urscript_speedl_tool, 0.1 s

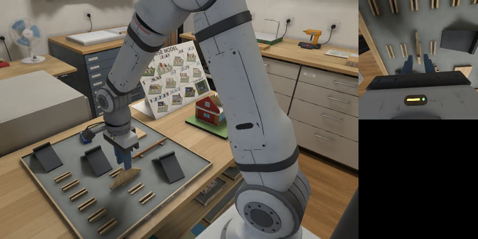R -167 500 565, 0 100 0, -73 0 69, 28. Base. Camera 585, 0 52 85, 100 -1 0

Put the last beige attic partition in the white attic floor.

speedl(in_tool([-0.002, 0.004, 0.101, 0.00, 0.00, 0.00]), a=5)
rq_move(189)
set_base([0.000, 0.000, 0.00])
